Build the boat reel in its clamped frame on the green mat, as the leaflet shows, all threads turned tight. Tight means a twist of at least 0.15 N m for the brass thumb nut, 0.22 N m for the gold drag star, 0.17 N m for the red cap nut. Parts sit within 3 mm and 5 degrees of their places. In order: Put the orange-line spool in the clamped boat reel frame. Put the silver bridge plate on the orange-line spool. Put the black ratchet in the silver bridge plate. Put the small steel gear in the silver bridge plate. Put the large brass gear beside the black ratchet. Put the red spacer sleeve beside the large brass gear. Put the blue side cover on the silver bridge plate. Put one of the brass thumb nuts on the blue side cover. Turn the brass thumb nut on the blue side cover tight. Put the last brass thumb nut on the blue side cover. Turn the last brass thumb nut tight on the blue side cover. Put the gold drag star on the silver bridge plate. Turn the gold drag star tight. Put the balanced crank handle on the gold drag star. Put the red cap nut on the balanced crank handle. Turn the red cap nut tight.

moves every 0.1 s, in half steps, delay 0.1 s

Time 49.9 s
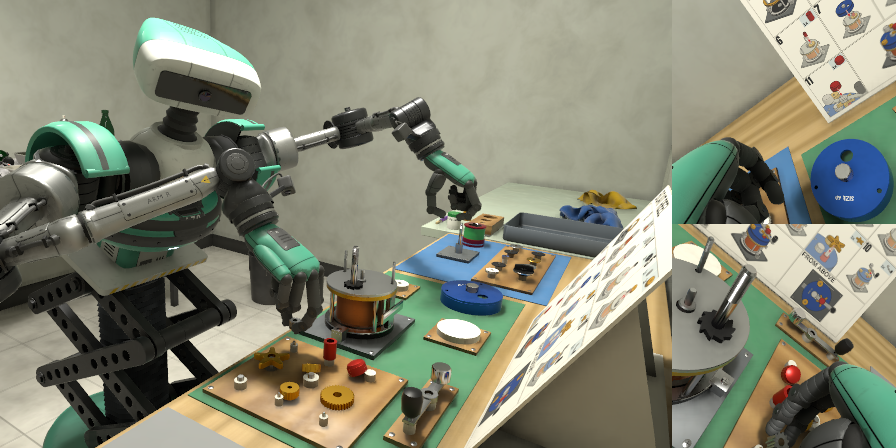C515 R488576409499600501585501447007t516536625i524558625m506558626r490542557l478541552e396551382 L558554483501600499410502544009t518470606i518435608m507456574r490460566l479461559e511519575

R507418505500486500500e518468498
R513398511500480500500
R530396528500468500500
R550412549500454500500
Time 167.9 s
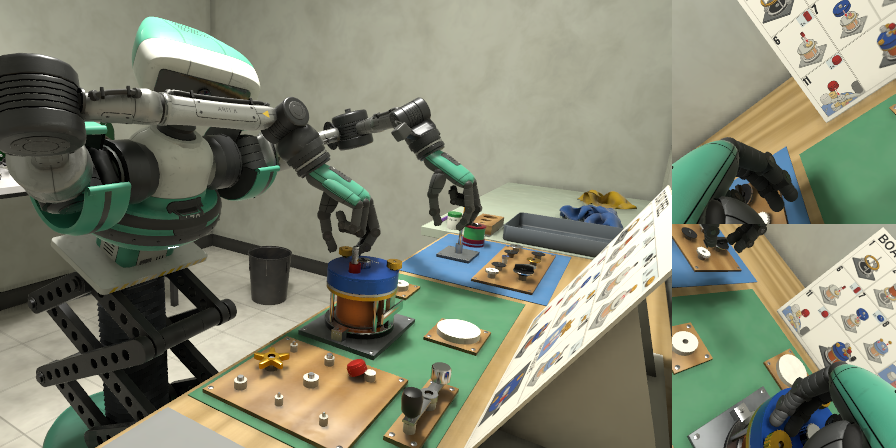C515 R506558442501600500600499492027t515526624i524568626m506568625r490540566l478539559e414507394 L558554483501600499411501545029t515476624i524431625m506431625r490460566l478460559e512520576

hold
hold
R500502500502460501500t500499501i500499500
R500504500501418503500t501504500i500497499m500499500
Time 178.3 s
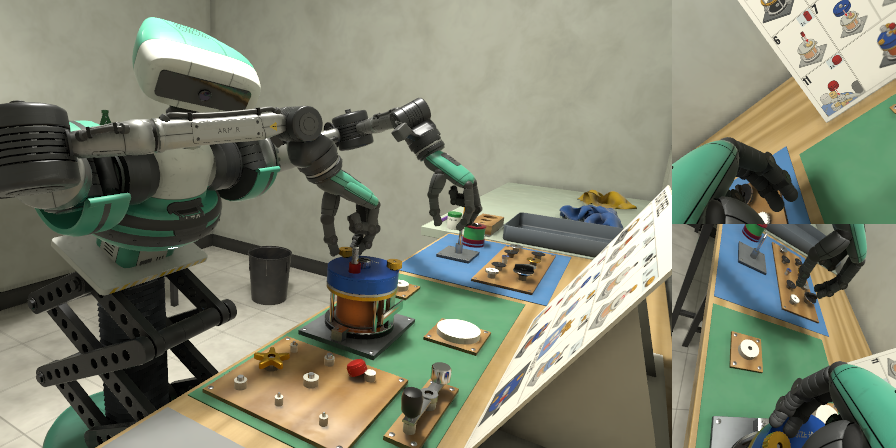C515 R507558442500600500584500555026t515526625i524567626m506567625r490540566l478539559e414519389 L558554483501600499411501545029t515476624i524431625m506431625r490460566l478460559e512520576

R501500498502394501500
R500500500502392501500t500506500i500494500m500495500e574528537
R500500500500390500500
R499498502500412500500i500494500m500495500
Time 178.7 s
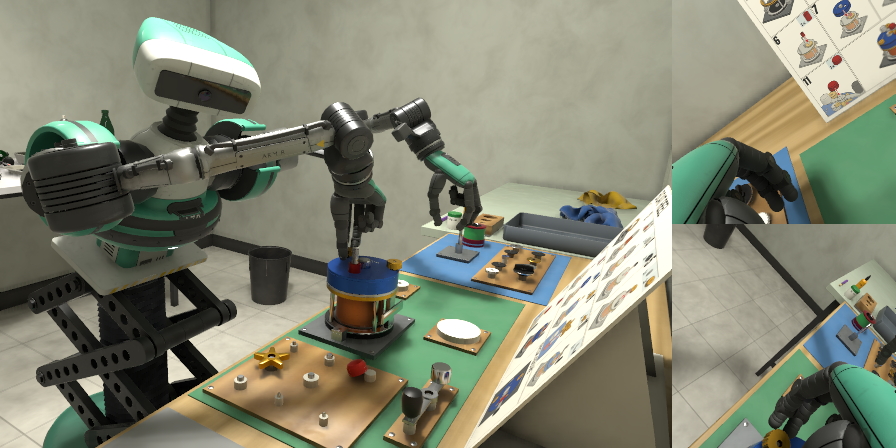C515 R507559442500600501519499598021t515529625i524564626m506565625r490540566l478539559e426529393 L558554483501600499411501545029t515476624i524431625m506431625r490460566l478460559e512520576

R499500502499462502500t501505498i499496498m500499499
R498500499499516502500t502518494i498491497m499494497r500500498l501501498e486494491
R498500499498566499500t503528489i498487495m499490495r500500497
R497500501498596499500t503530488i498486495m499488495l501501497e424482452
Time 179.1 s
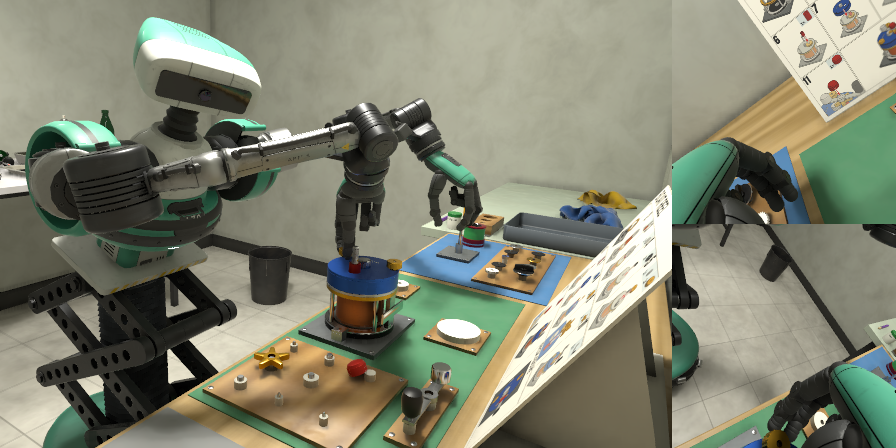C515 R507559442500600500505500600016t515531624i523562625m506562624r490540565l479539558e433530397 L558554483500600499411501545029t515476624i524431625m506431625r490460566l478460559e512520576

R499498502500606500500t504531487i498484494m500487494r500500497
R499498504500604500500i497483494r500500497l500500498
R500500504501602498500t505528488i497485494l500500498e443458482
R501500503501600498500t506525491i497488496m499489496r500500497l500500498
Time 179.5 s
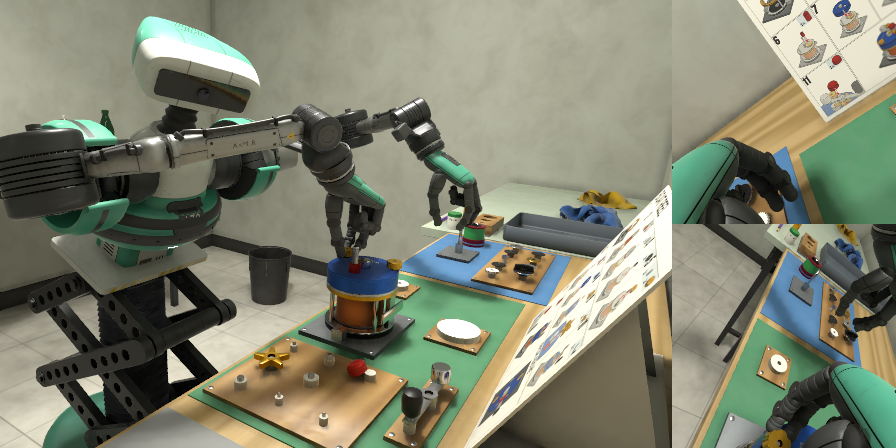C515 R506559442499600500574501568014t512532624i525560625m507561624r490540561l479540556e418525389 L558554483500600499411501545029t515476624i524431625m506431625r490460566l478460559e512520576

R501498503500600500500t506522492i497490497m499492497l500501498
R501498503500602500500t506519494i498492498m499493498r500501497l500501498e498440521
R501500503500604500500t505516495m500494498l500501498
R503500503498606499500t505514496i499493498m500495498r500501498l500501498
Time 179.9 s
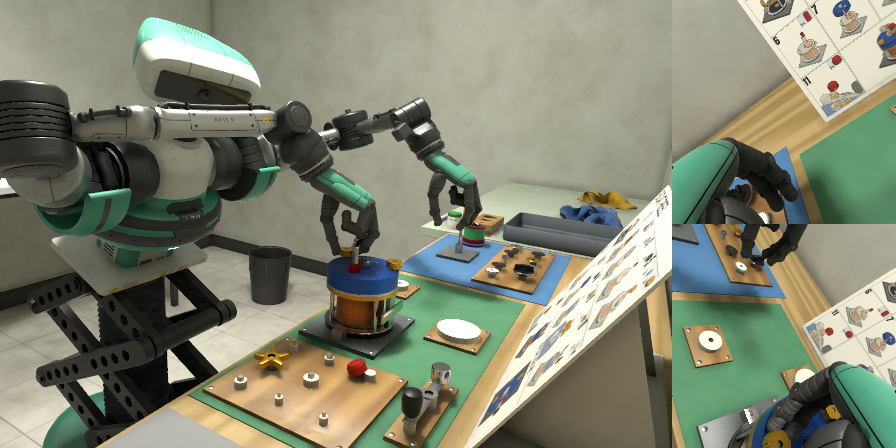C515 R506559442499600502600501499015t513532624i524561626m506562625r490541558l479541553e413514390 L558554483501600499411501545029t515476624i524431625m506431625r490460566l478460559e512520576

R504498501497606501500t505512496m500496498e556444560
R504498501497606501500t505512497i499494498r499501499
R502498501497606501500e570462576
R503498499497606501500t505516495i498493497m500495498r499501499
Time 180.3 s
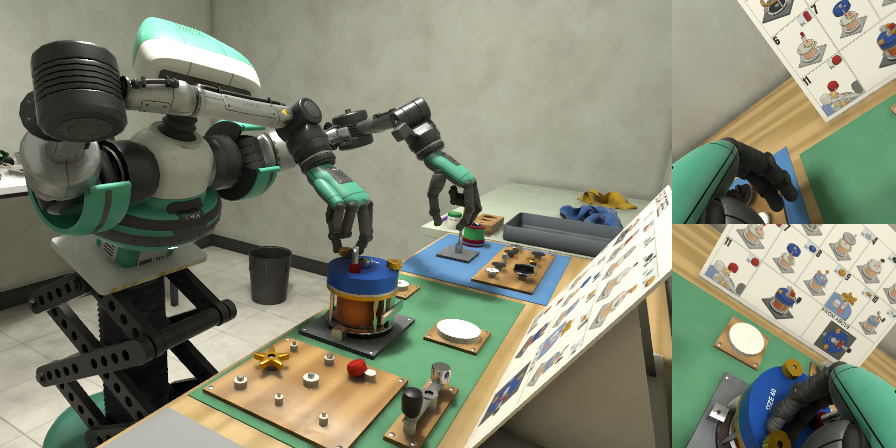C515 R507559442500600503569502428016t514531624i524561626m506562624r490542557l478542551e423503401 L558554483501600499411501545029t515476624i524431625m506431625r490460566l478460559e512520576

R503498499497608501500t505519494i498492497m500494498r500501499e568486579
R503498499497608503500
R503498499499606504500t506521493i498491497m500493498e559510570
R501498498499606502500i498490497m500493497e550504572
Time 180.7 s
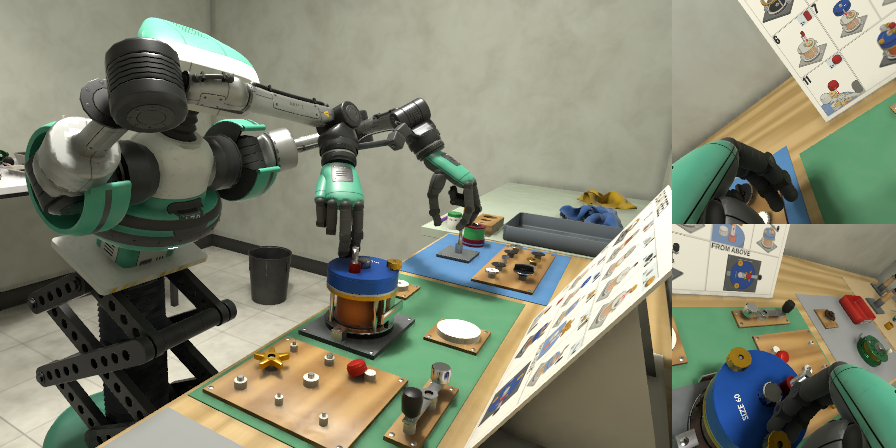C515 R507559442500600502497502400015t514531624i524561625m506561625r490542556l478542551e437500417 L558554483501600499411501545029t515476624i524431625m506431625r490460566l478460559e512520576

R501498498497606501500e543508568
R501498496497596501500t504514496i499494498m500495498e534510558
R501498496499564502500t500503499i500498499m500499499e520504542
R501498498499530502500t500499500i500501500m500501500
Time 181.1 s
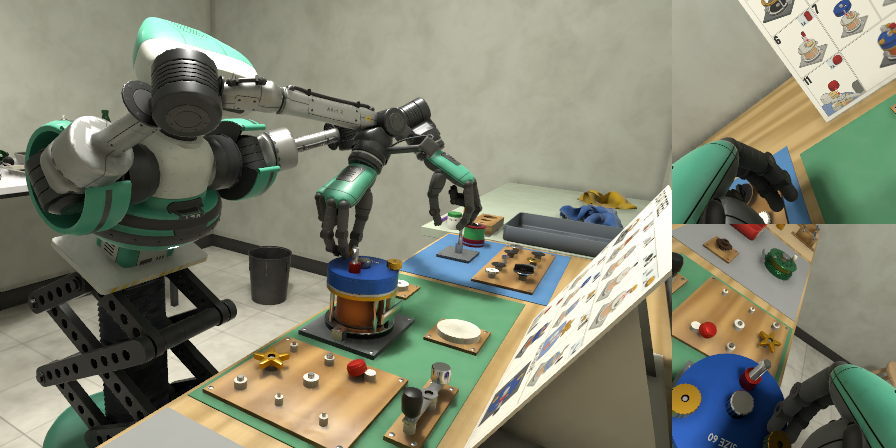C515 R507559442501600501432501427015t514531624i523561625m506561625r490543556l478542551e446501430 L558554483501600499411501545029t515476624i524431625m506431625r490460566l478460559e512520576

R501498498500510500500t500499500i500502500m500501500
R501498498502504501500t501498500i500502500m500502500
Rt501498500i500503500m500503500
Rt501497500i500503500m500504500
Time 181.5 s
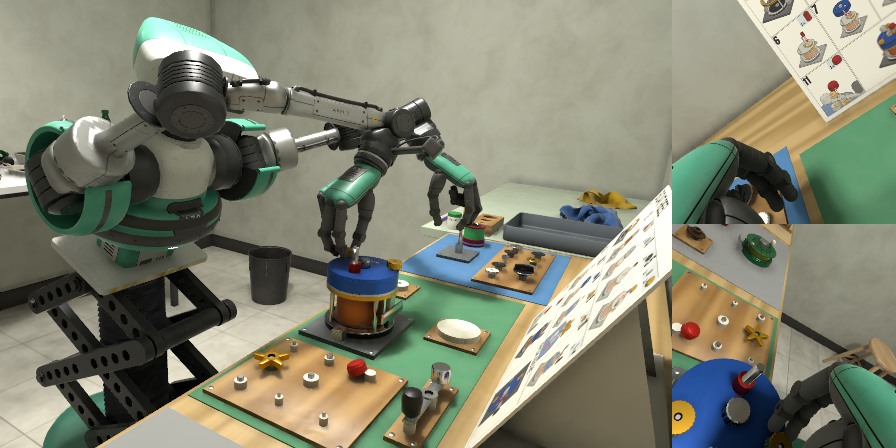C515 R507559441501600501425501433021t513528624i523563625m506564625r490543556l478542551e447502432 L558554483501600499411501545029t515476624i524431625m506431625r490460566l478460559e512520576

hold
R497498501500488500500t501499500i500502500m500501500r500500503l501498502
R497500503500450500500i500502500r500499504l501498503e486492475
R499498504500410500500r500498507l501498506
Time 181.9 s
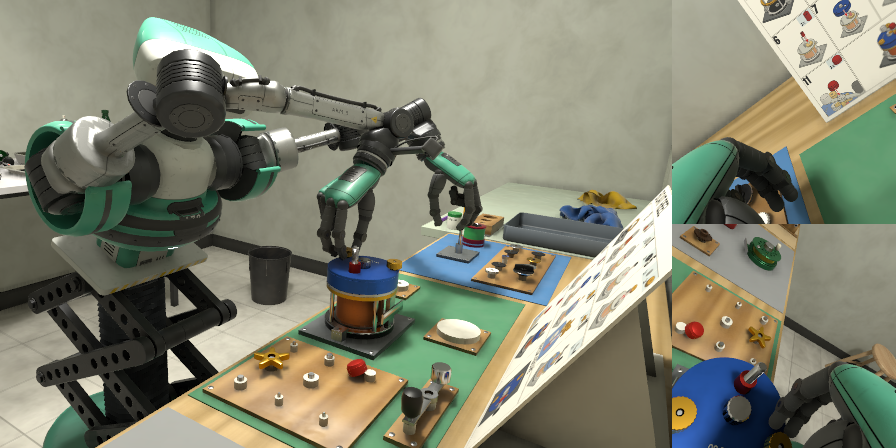C515 R507559442500600501431501427026t514526624i523566625m506567625r490542557l479541552e447502432 L558554483500600499411501545029t515476624i524431625m506431625r490460566l478460559e512520576

R499498504500394500500m501500500r500499504l500499505
R499498504500392500500r500500504
R499498502501392498500t501500500r500500502l500500502
R500500500501392498500r500500502l500500502
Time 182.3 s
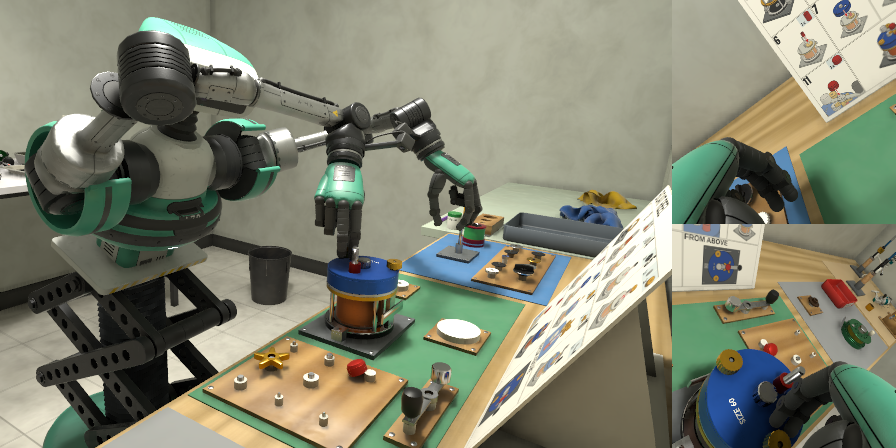C515 R507559442500600501504501400026t514526624i523567625m506567625r490541563l478539558e439497422 L558554483500600499411501545029t515476624i524431625m506431625r490460566l478460559e512520576

R497500501500392500500r500500502
R497500501500392500500e433520423
R497500501502394501500r500499501
R498500499502394501500e437544429
